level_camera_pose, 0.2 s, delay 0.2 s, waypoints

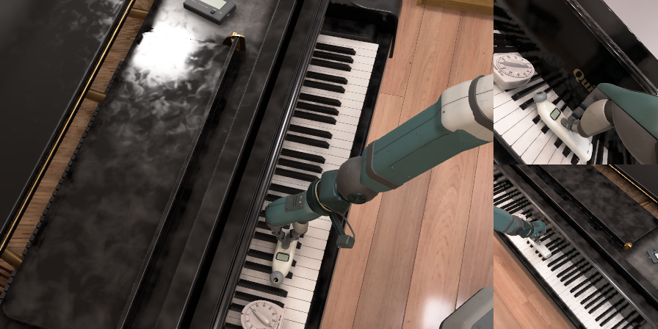R 0 1216 645, -5 100 1, -99 -5 16, 0, tips 15 39 124, 17 51 125, 7 44 68. Camera 1275, -5 83 55, 100 6 0
R500804411495600501401495516000t500500500i500500500m500500500

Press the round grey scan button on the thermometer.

R500809410495600501401495516000t501504499i501495498
